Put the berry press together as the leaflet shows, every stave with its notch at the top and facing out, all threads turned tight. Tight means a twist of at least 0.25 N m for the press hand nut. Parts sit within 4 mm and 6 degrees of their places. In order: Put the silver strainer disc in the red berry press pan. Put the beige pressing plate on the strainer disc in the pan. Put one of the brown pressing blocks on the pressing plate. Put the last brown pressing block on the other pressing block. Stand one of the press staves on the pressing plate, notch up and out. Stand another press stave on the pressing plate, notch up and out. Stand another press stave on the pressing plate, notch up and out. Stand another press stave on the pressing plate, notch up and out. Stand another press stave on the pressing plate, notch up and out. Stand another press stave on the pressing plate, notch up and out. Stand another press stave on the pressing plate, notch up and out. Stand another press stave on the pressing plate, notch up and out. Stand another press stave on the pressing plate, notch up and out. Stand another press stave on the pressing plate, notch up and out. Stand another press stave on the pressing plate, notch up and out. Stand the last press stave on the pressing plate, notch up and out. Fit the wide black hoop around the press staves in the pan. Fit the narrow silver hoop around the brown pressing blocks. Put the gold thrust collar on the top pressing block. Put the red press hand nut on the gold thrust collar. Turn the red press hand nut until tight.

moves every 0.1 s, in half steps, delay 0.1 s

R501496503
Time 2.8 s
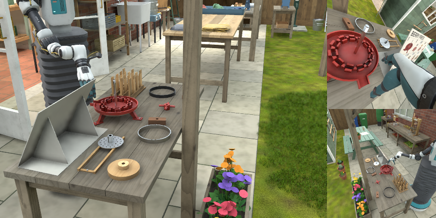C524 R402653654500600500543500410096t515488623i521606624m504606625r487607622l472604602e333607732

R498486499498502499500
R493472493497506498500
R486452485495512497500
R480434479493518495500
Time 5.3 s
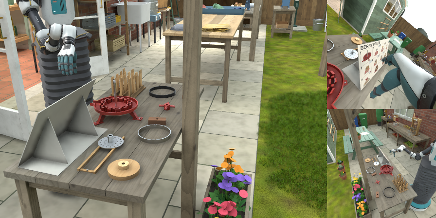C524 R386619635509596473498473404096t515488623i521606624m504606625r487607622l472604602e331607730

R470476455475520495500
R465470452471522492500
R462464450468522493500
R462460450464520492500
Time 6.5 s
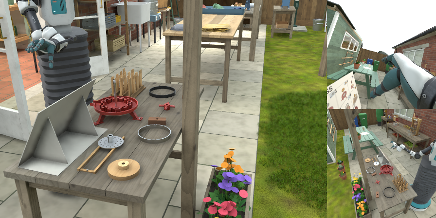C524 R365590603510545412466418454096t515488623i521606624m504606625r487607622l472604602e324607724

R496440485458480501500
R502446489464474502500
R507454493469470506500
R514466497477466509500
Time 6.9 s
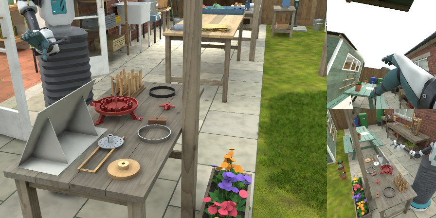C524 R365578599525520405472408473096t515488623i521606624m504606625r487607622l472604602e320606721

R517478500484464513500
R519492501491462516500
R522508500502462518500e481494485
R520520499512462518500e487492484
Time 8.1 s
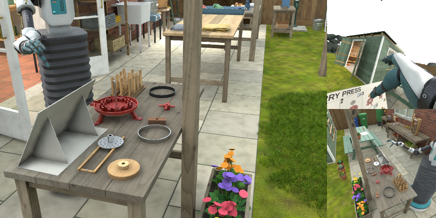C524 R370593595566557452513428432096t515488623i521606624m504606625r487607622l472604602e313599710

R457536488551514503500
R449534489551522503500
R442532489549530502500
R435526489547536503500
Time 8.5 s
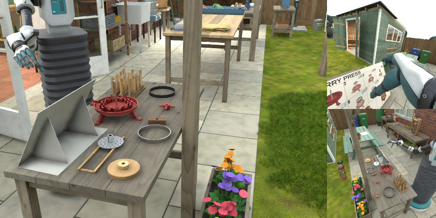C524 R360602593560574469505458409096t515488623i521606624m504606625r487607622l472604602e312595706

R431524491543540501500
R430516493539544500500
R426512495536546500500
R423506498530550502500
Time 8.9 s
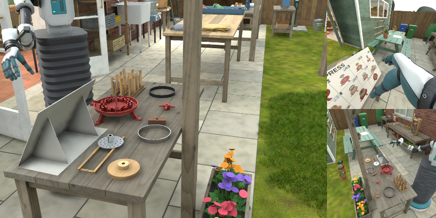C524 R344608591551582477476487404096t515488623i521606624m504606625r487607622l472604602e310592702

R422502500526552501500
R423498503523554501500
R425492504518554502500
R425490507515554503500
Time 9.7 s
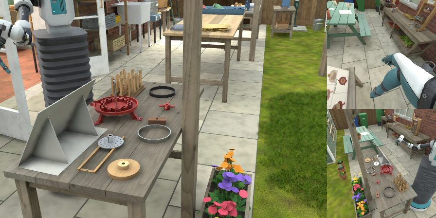C524 R311607591529590468416508447096t515488623i521606624m504606625r487607622l472604602e308585698

R445478516499544504500
R448476515497540505500
R454478517497538505500
R459476518497534505500
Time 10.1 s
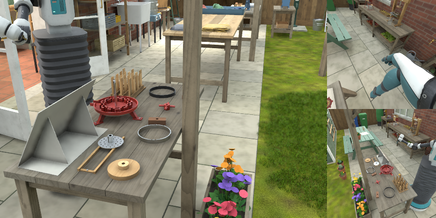C524 R299603593515590459403505475096t515488623i521606624m504606625r487607622l472604602e308583696

R464478517497530505500
R470480516495526504500
R477482513496522502500
R479484512498518503500
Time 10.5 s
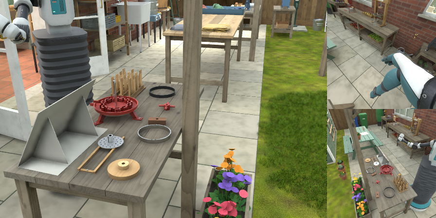C524 R292599596503589455400502496096t515488623i521606624m504606625r487607622l472604602e307582695

R485486511498514503500
R489490509498510503500
hold
hold
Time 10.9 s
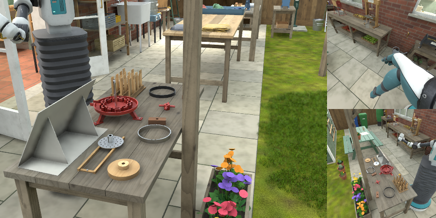C524 R288598597498589454400500505096t515488623i521606624m504606625r487607622l472604602e307581695

hold
hold
hold
R503492507
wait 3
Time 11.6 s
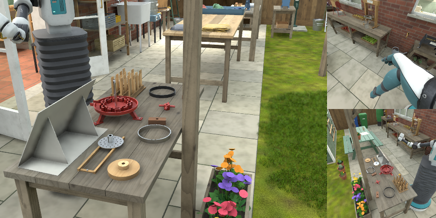C524 R288597598497589454400500506096t515488623i521606624m504606625r487607622l472604602e307581695

hold
Rr500499500
Ri501500500m501500500r500480501l501492504
Ri502500500m502500500r501448487l503463506
Rr502436457l507439486
Ri502500500r502456447l507444457
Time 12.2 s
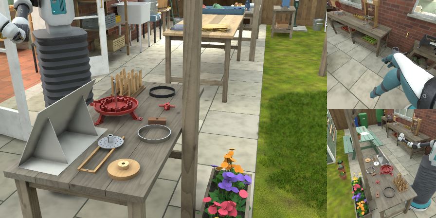C524 R288597598497589454400500506096t515488623i522605624m505606625r488570618l473582609e307581695

Rr502484459l505472452
Rr501498485l501496470
Rr500500498l500501493
Rt500505501i500493501m500494500r500500497l500500497
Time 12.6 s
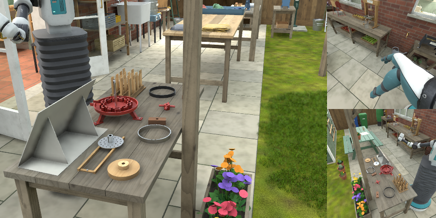C524 R288597598497589454400500506096t515488623i524605624m506606625r490540569l479539561e307581695

R502494504t500512501i500485501m500488500l500500498
Rt500512501i500486501m500488500
Rt500513500i500489500m500488500
Rt500512500i500489500m500488500
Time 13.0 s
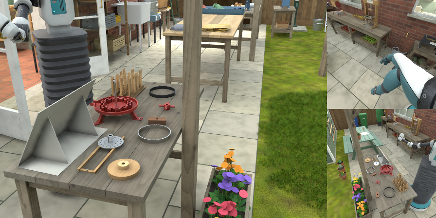C524 R288597598497589454400500506079t515499624i524591626m506595625r490540567l479539560e307581695

Rt500513500i500489500m500488500
Rt500513500i500489500m500488500
Rt500501500i500500499m501496500
Rt500508499i500496499m500496499r500500499l500500499
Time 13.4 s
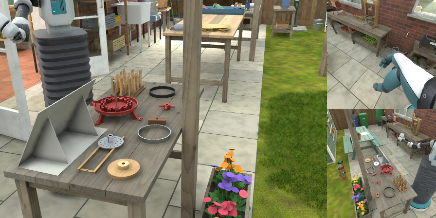C524 R288597598497589454400500506050t515514624i524578626m506580625r490540566l479539559e307581695

Rt500502500i500496500m500495500l501500500
Rt500504500i500495500m500495500l500500501
Rt500500501i500500501m500499500l500500501
Rt501512499i499495500m500496499r500501499l500500499
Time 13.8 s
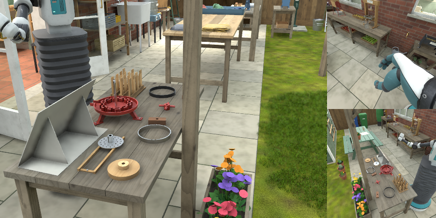C524 R288597598497589454400500506043t515517624i524575625m506576625r490540566l479539560e307581695

Rt500502500i500499500m500499500r500500501l501500500
Rt500507498i500495499m500495499r500500499l500500499
Rt499496500i500502500m500500501r500500501l500500501
hold
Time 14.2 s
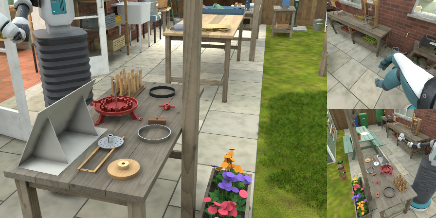C524 R288597598497589454400500506034t515523623i524572625m506572625r490540565l479539559e307581695

Rm500502501
hold
hold
B502498506
B506494516
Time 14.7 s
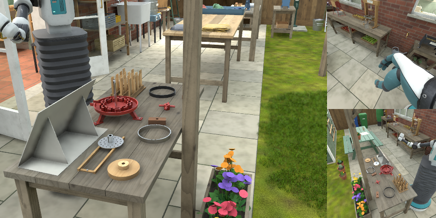C524 R288597598497589454400500505040t515520624i523574625m506574626r490540566l479539560e307581694

B511490527
R499500497 B516486538
B521483548
B524480557
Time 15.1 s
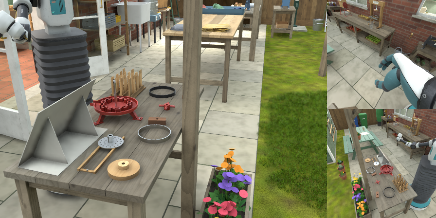C524 R301597590501588453400500498040t515520624i523575625m506574626r490540566l479539560e312581688

B527477566
B530476571
B532474576
B533474578
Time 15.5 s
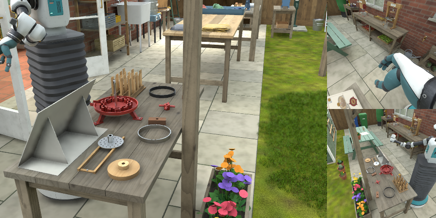C524 R342597571511588455403500477040t515520624i523575625m506574626r490540566l479539560e335581667

B534473581
B534473579
B533473578
B531475574
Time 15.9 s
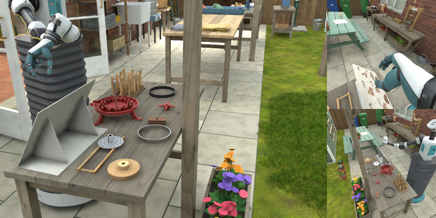C524 R390597561521589459411500455040t515520624i523575625m506574626r490540566l479539560e361581653

B528477568
B526479561
B522482553
B517485543
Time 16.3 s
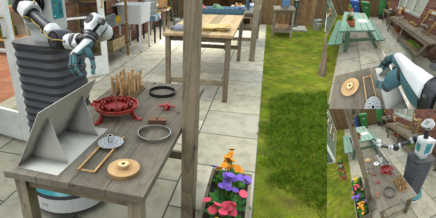C524 R431597562529589463421500438040t515520624i523575625m506574626r490540566l479539560e383581647

B513488533
B509492521
B504497509
hold
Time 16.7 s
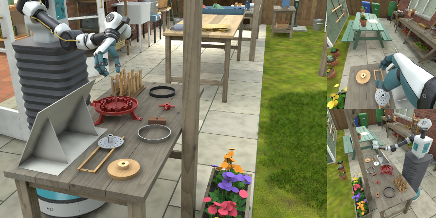C524 R449597565532589466427500432040t515520624i523575625m506574626r490540566l479539560e391581646

hold
hold
hold
hold
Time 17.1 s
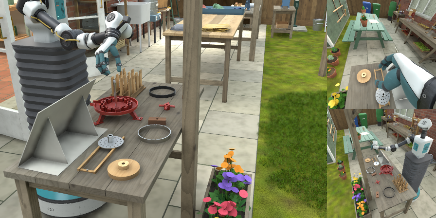C524 R448597566532588466427500431040t515520624i523575625m506574626r490540566l479539560e391581646

hold
hold
hold
hold
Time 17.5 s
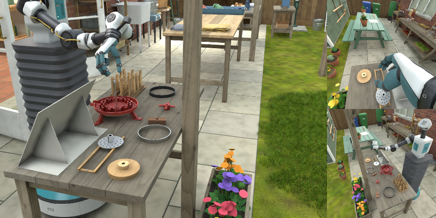C524 R449597565532589466427500432040t515520624i523575625m506574626r490540566l479539560e391581645

R498498503
R499510502e501510498
R499526502e501528498
R498544503e499546497
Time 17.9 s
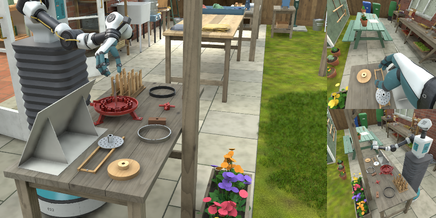C524 R449599565532588466427500432040t515520624i523575625m506574626r490540566l479539560e391584645

R498552503e499552497
R498548503e499548497
R498538503e502542497
R498528503e502538497
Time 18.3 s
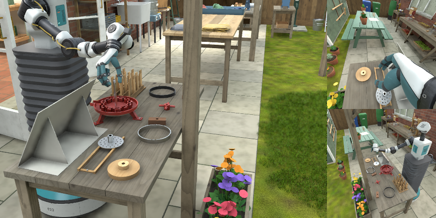C524 R448610565532589466427500432040t515520624i523575625m506574626r490540566l479539560e391594645

R498530503e503538495
R499530502e503538495
R499526502e503540495
R498512503e506532495
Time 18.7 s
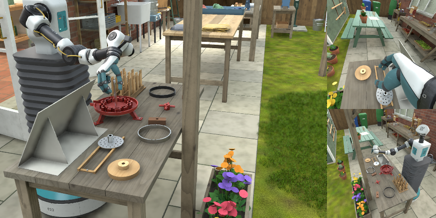C524 R448618565532589466427500431040t515520624i523575625m506574626r490540566l479539560e391603645

hold
hold
hold
hold
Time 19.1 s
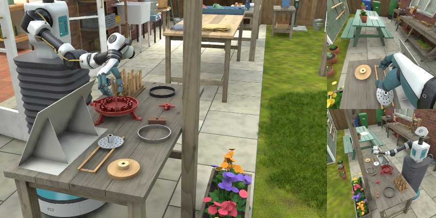C524 R448618565532588466427500432040t515520624i523575625m506574626r490540566l479539560e392605645

R497502505
R487516515
R475534529
R463556543
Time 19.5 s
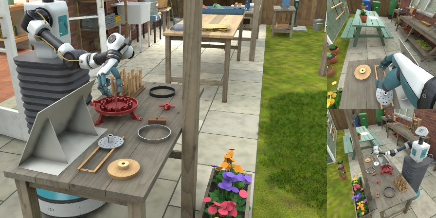C524 R447621567532589466427500431040t515520624i523575625m506574626r490540566l479539560e389610646

R454570553
R451584554
R458590547
R476598532
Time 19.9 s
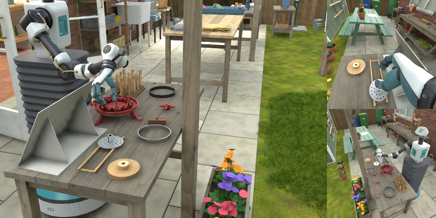C524 R438637577532588466427500431040t515520624i523575625m506574626r490540566l479539560e377626652

R491604516
R503606502500502500500
R509598497
R507578497
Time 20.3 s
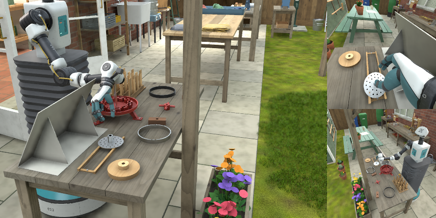C524 R437659579532588465427500432040t515520624i523575625m506574626r490540566l479539560e373631656

R503556499
R499526502
R499506502
hold
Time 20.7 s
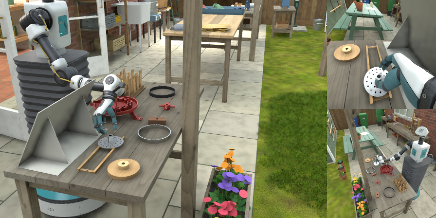C524 R437669578532588466427500432040t515520624i523575625m506574626r490540566l479539560e373631656

hold
hold
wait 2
R499514502
R499532502500498500500
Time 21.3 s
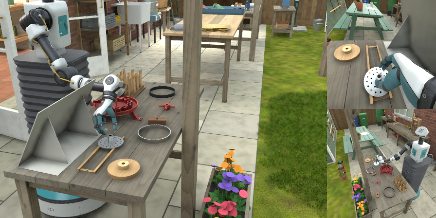C524 R437670578532588466427500432040t515520624i523575625m506574626r490540566l479539560e373631656

R498540503
R496534502
R499518502
R499504502
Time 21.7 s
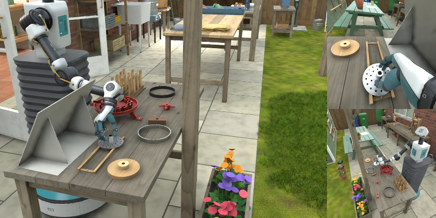C524 R437678578532588466427500431040t515520624i523575625m506574626r490540566l479539560e374631657

hold
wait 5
Rt500512500i500488500m500488500
hold
Rt500512501i500487500m500488500
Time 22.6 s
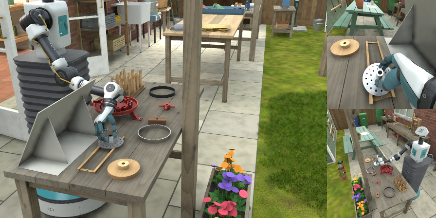C524 R437678578532588466427500431024t515527624i523566626m506566626r490540566l479539560e374631657

Rt501503499i500498499m500497499l500500499
Rt501512496i499495498m500495497r500500498l500500498
R499496502t503522491i499491496m500491495r500500497l501500497
Rt502523492i499489497m500491496
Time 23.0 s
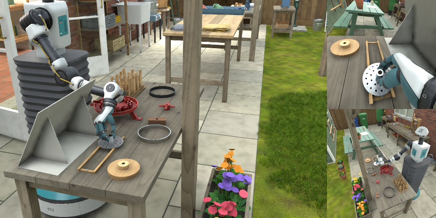C524 R437678578532588466427500431016t515531624i523563625m506562625r490540565l479539558e374631657

Rt503523491i498488496m499490495r500500497l501501497
Ri498488496m499489495r500500497
R499494502t503524491i498487496m499488495l500500498
Rt503523492r500500497l500500498
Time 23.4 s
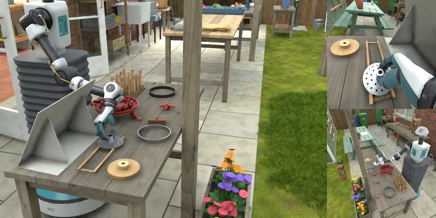C524 R437678578532588466427500431015t514532623i524563625m506562625r490540561l479540555e374631657

R499482502
R499458502t503521493i498489496m500489496r500500497l500501498
R499428502t503519493m500490496r500501497l500501498
R498400506500496500500t503517494i498490496m500491496l500501498
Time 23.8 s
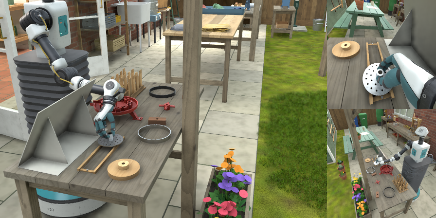C524 R437671578532588466427500431015t514532624i524562625m506562625r490540558l479541553e373631656

R500386510500488500500t503516495i499491497m500492497l500501498
R503384517498478499500t503515495r499501499
R505384521498474499500
R507384522500472500500r499502499
